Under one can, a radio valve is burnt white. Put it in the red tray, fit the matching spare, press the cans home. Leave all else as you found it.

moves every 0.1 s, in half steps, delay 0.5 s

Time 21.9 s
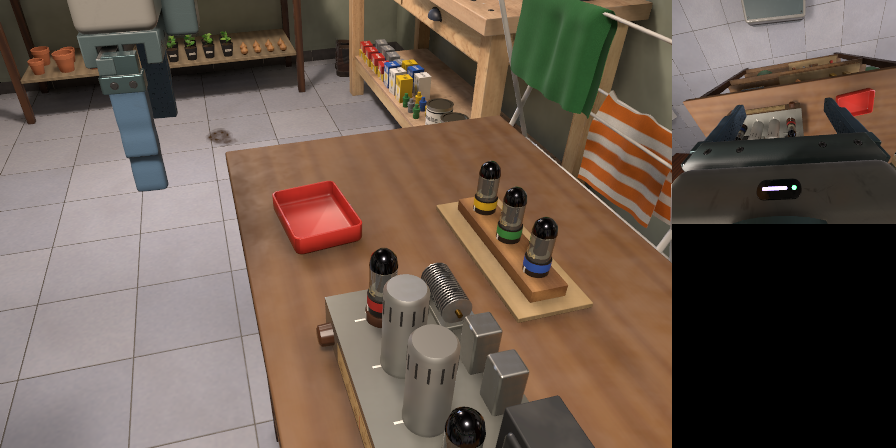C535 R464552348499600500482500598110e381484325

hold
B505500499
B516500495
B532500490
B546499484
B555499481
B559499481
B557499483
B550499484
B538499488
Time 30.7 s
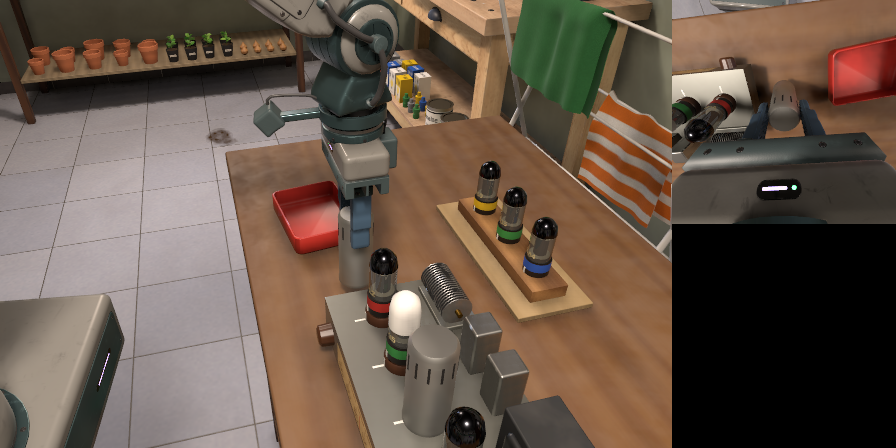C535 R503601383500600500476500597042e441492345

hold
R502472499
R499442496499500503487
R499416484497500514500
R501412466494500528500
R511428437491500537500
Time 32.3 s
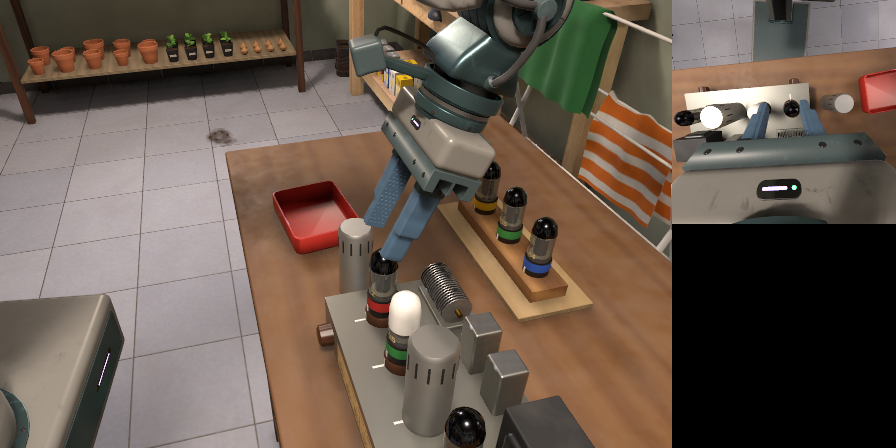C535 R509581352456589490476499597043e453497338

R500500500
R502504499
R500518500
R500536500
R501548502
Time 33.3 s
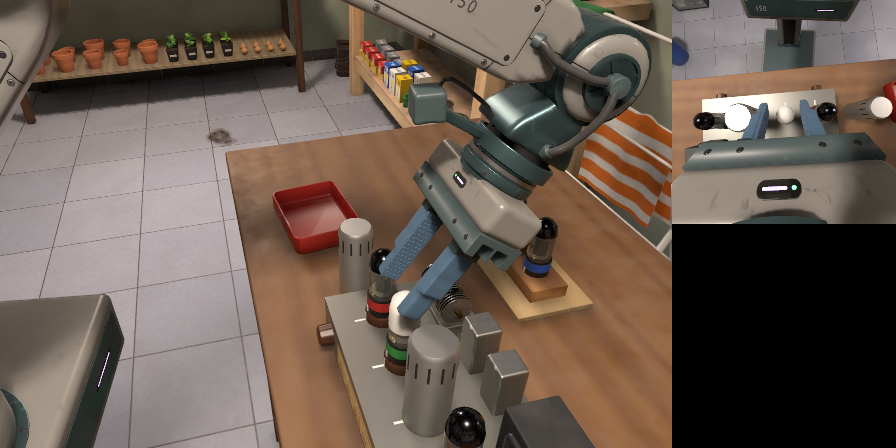C535 R511588343444582487476499597043e464504336

hold
R502500499500500500460
R500500500500500500460
R500500500500500500460
hold
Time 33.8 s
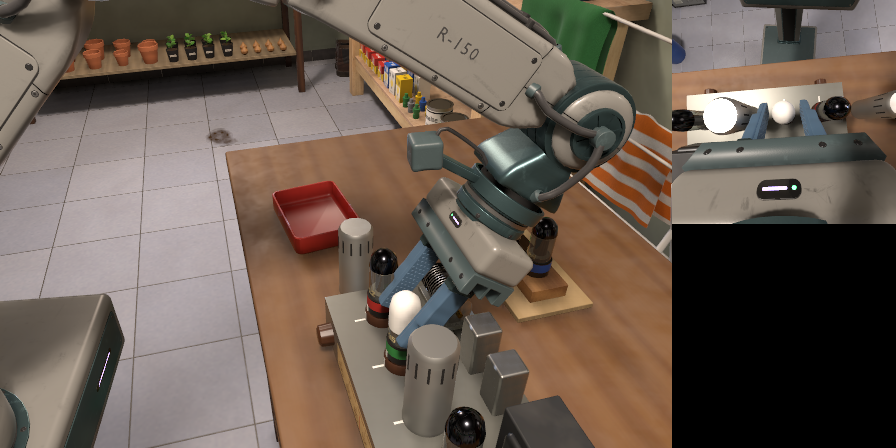C535 R512596343444582487476499597043e467507338

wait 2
R500484500
R500466500499500498500
R499446503497504492500
R500438507495510482500
R495424522493516471500
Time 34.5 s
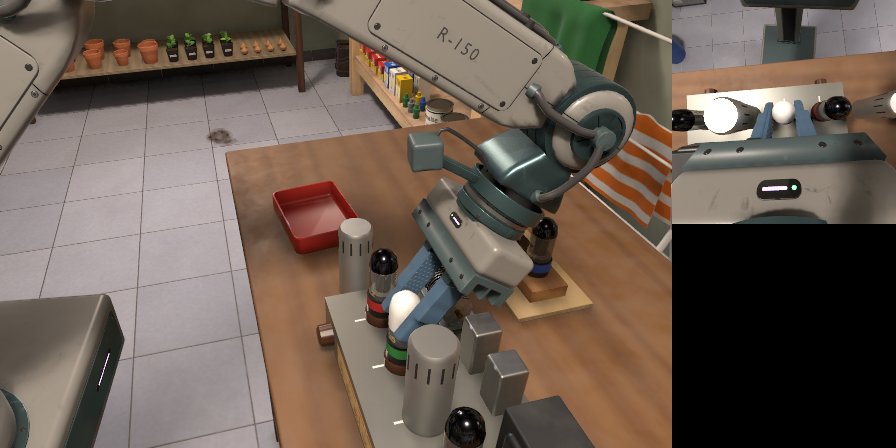C535 R512596343444582487476499597027e467507338

R490418540491520461500
R482430564489522454500
R478454579490524452500
R472480592492524455500
R468498600491522458500
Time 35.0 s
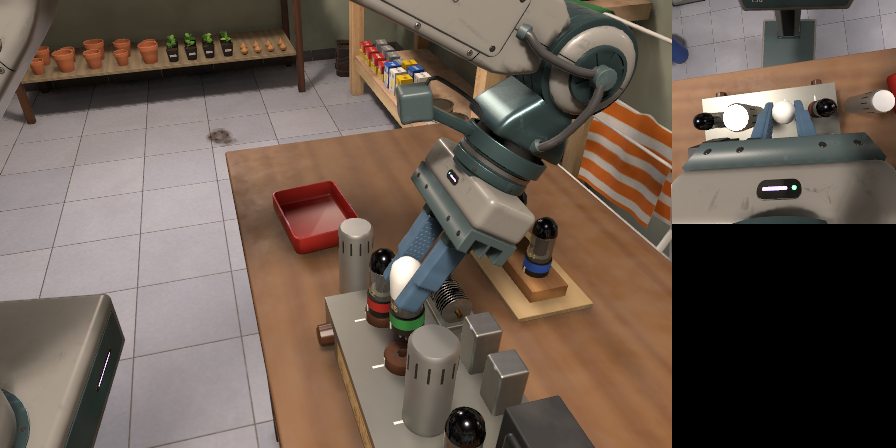C535 R512583345454588487483505598027e458500338

R467510606491520461500
R465516607492520462500
R464520605494520466500
R463520603494518466500
R463522603493518464500
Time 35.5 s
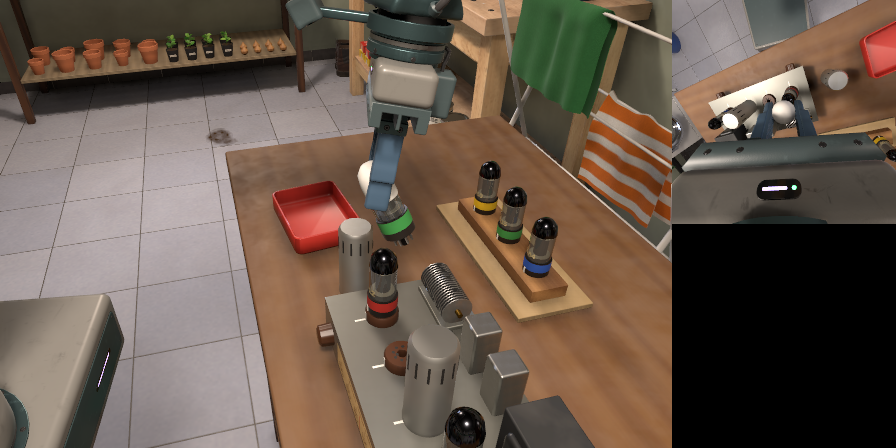C535 R506573362485598485505516599027e439490339

R463522603493520464500
R466530601492520462500
R468538597492522459500
R471552586491522458500
R473566575492524455500
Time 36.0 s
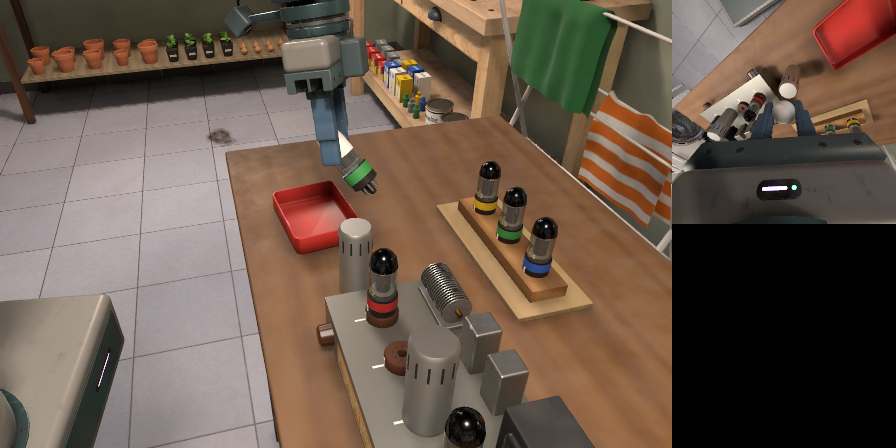C535 R498578389514596477527518595027e429488346

R481582558490524456500
R487592542492522459500
R494584523494516468500
R498564508496512476500
R498534501498506487500
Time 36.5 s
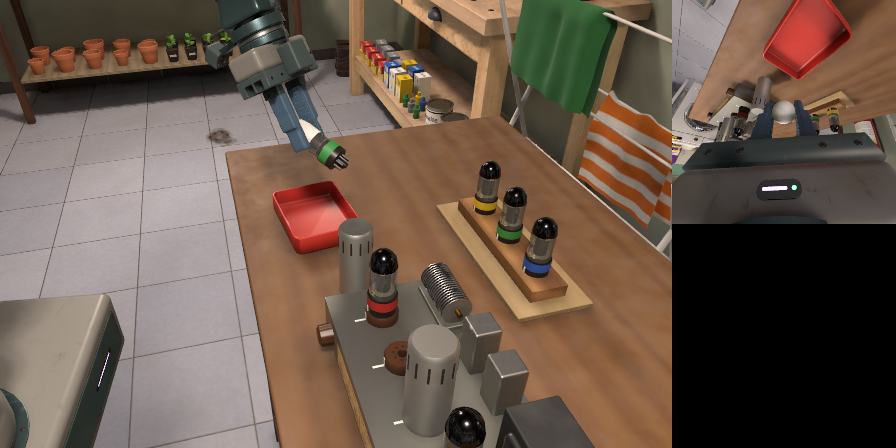C535 R489587413541584464549512586027e427494365

R499512498
hold
hold
R505522497
R507544493
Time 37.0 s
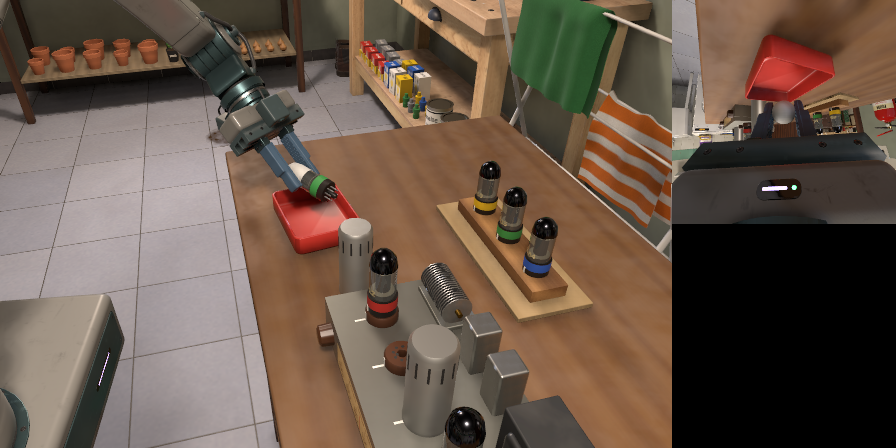C535 R487607421557566452564500577027e424510388

R507552493
R503542498500500500511
R499524498
hold
hold
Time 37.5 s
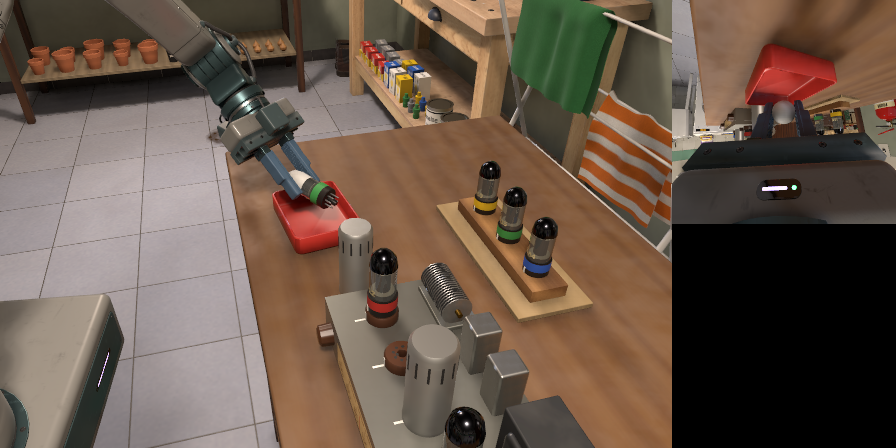C535 R488612420558566452564500577027e424513391

R500502500
hold
hold
R500476500
R503450498500498500507
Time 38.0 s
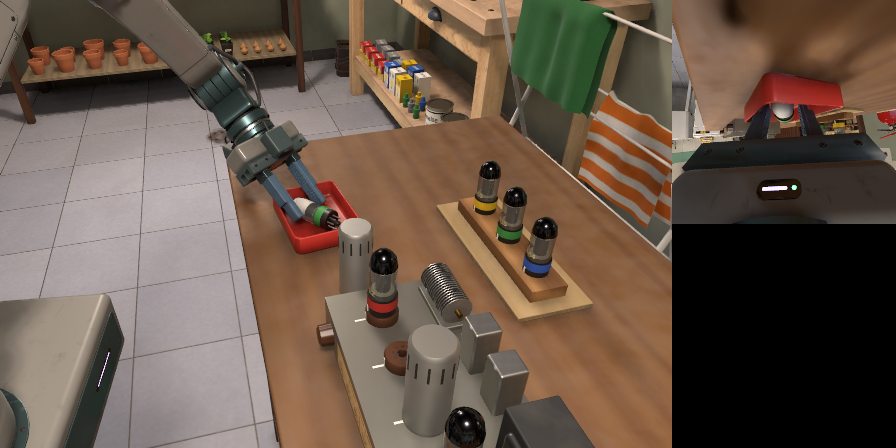C535 R488617420558566452564500577039e425516394

R528434491503492508500
R554438484504484517500
R571454480508474526500
R572470479509466532500
R579478479509464535500
R591480474509464535500
R597482472509464535500
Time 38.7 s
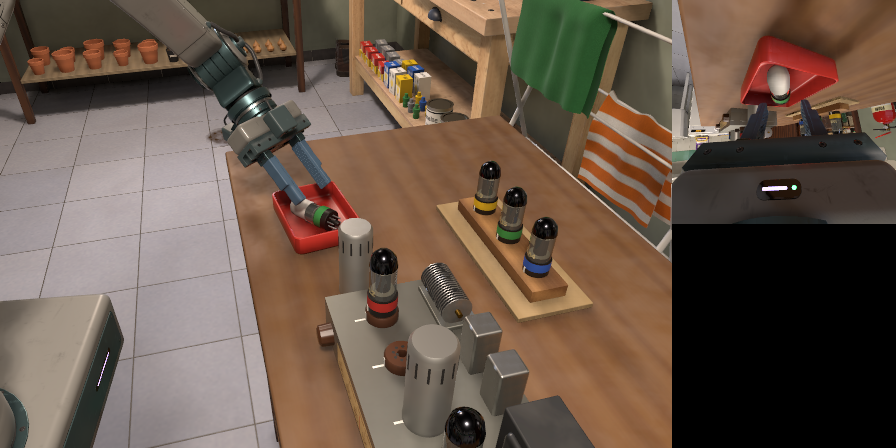C535 R493606419556570456560503580046e427509386

R599482468508466533500
R599484468508468531500
R599486468508468531500
R600484466509468532500
R600484466509466532500
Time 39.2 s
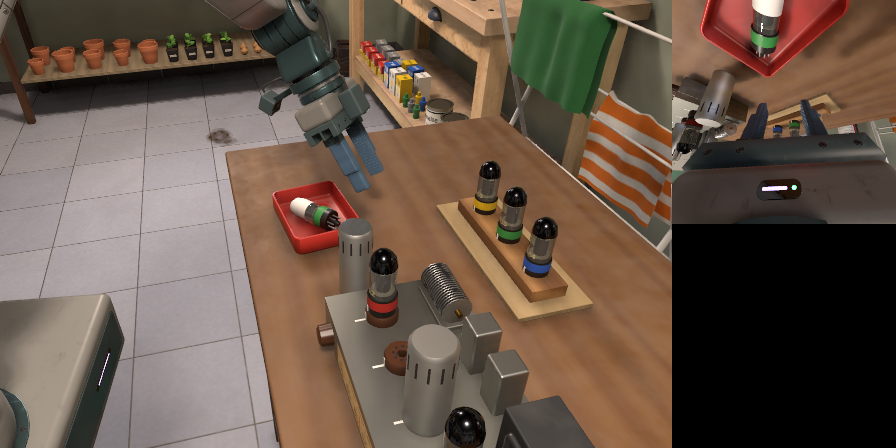C535 R512601413544586475534510594046e438502372

R598484467508466531500
R592484468507468529500
R577486471505474526500
R557492477505482518500
R530496487502490511500
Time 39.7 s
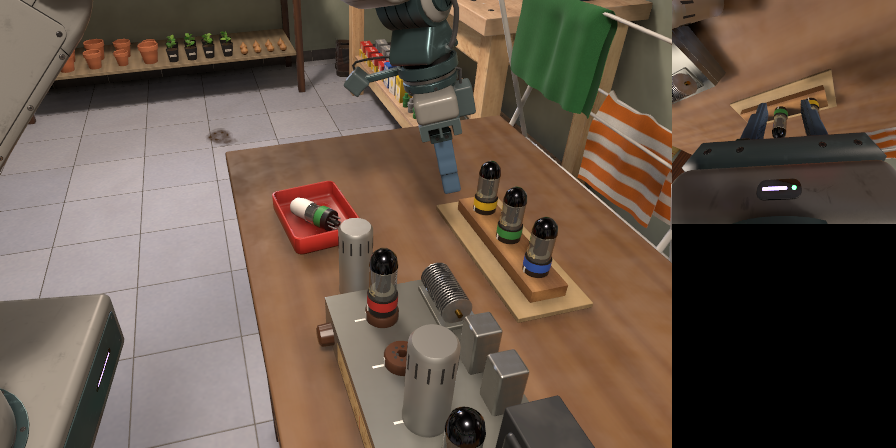C535 R537597405522597492504508600046e459507359

hold
hold
hold
hold
hold
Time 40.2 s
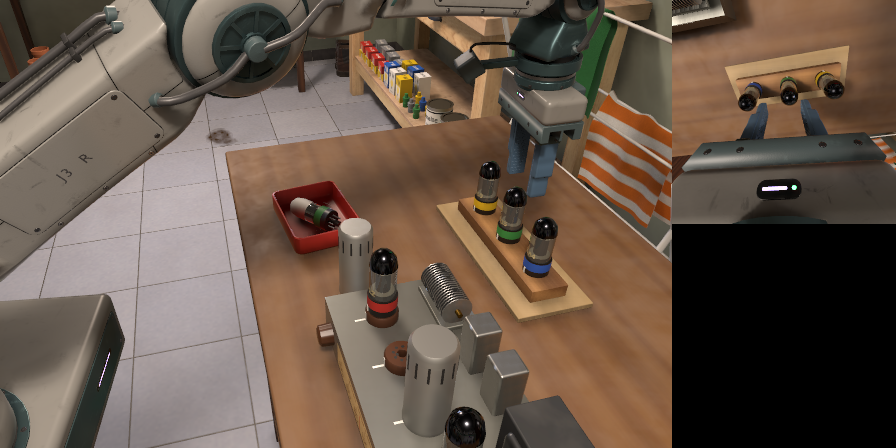C535 R557593398500600500480500598046e481529353

R489514509
R482532517
R485550514
R494556506
R500552500
R500538500
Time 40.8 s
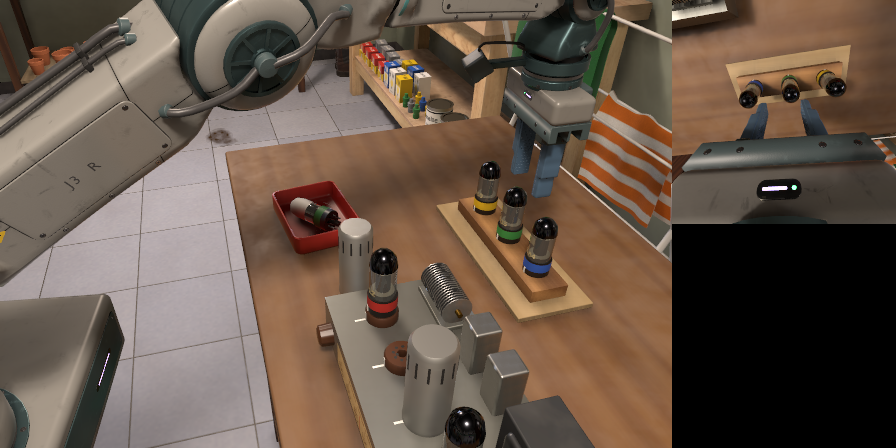C535 R557593399500600500479500598046e481529354

R500520500
hold
hold
R500500500502500499460
R500500500500500500460
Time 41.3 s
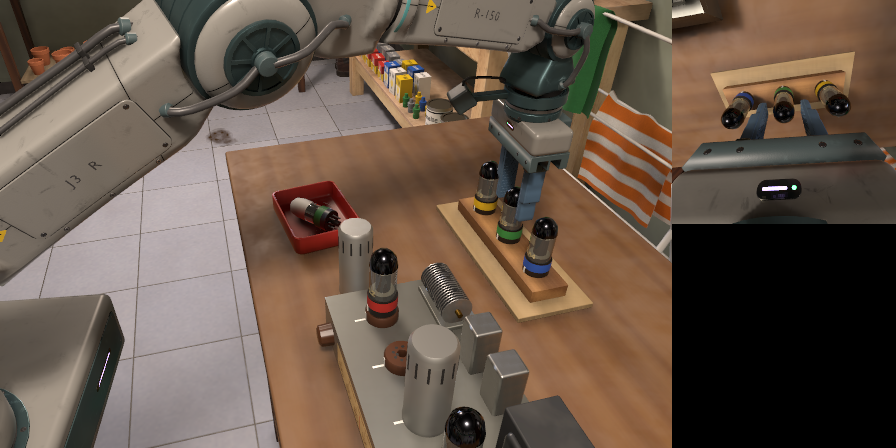C535 R555605401500600500479500598046e482530355

R499498498500500500463
hold
hold
R500500500
hold
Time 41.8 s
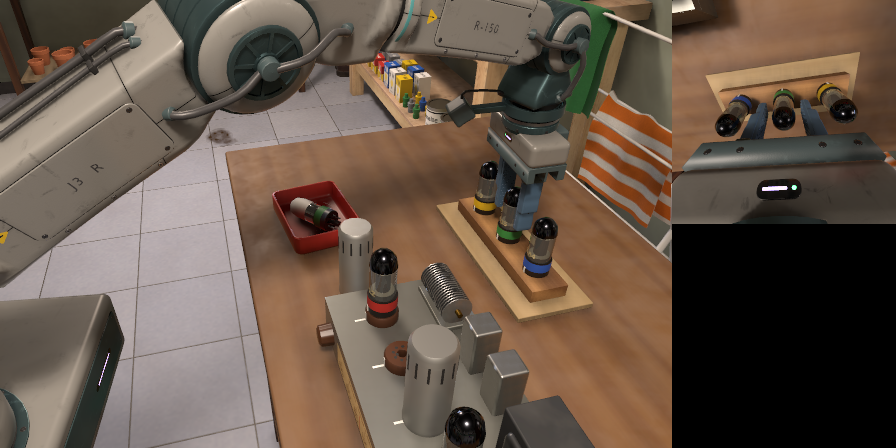C535 R555608401500600500479500598037e482531355

hold
hold
R502480499
R499460498
R492438488
R481428474
